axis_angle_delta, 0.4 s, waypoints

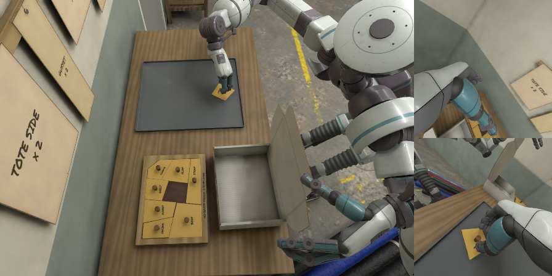R 557 -253 921, 1 2 -100, -9 100 1, 35, tips 22 30 154, 33 85 155, 9 85 155. L 563 423 1285, 73 -60 -34, -59 -79 15, 119, tips 21 14 152, 30 -130 154, 6 -130 154. Base. Camera 768 520 1834, -8 -49 -87, -98 19 -1

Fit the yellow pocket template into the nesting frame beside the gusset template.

right position: 0.0 0.0 -0.1; rotation: -1.00 0.05 0.02 0.2; gripper: 3.5; thumb: 0.0 0.1 0.0; index: 0.0 0.0 0.0; middle: 0.1 0.0 0.0
left position: -0.1 0.0 0.0; thumb: 0.0 0.0 0.0
base: 0.0 0.0 0.0
